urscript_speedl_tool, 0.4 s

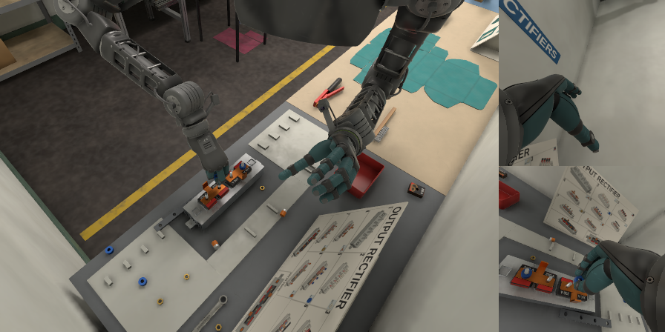R -70 678 456, -1 100 -1, 57 0 -82, 11, tips 15 33 125, 24 57 126, 6 60 126, -10 43 56. L 92 411 271, -82 15 -55, -27 75 61, 96, tips 15 12 123, 21 -106 124, 4 -106 125, -13 -107 122. Base. Camera 805, 2 81 58, 100 -3 0

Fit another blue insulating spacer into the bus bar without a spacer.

speedl(in_tool([0.002, -0.001, 0.042, -0.02, 0.01, -0.02]), a=5) # right
rq_move(255) # right
set_thumb([0.000, 0.000, 0.000]) # right
set_index([0.000, 0.000, 0.000]) # right
set_middle([0.000, 0.000, 0.000]) # right
set_ring([0.000, 0.000, 0.000]) # right
speedl(in_tool([0.000, 0.000, 0.000, 0.00, 0.00, 0.00]), a=5) # left
rq_move(0) # left
set_thumb([0.000, 0.000, 0.000]) # left
set_index([0.000, 0.000, 0.000]) # left
set_middle([0.000, 0.000, 0.000]) # left
set_ring([0.000, 0.000, 0.000]) # left
set_base([0.000, 0.000, 0.000])
